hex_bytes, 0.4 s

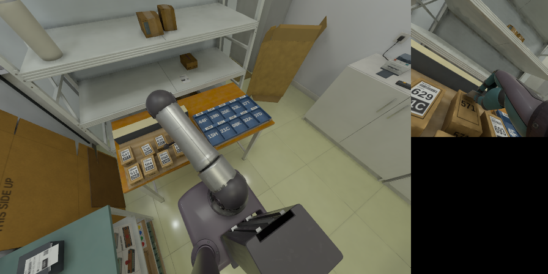R -220 756 575, -30 79 54, -32 -61 72, 0, tips 15 42 124, 17 54 126, 6 44 69, -10 41 61, -21 40 55. Base. Camera 1619, 0 83 56, 100 0 0

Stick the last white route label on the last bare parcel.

7F372E8A99BE7E1800FFF800800800800800800800800800800800800800800800800800800
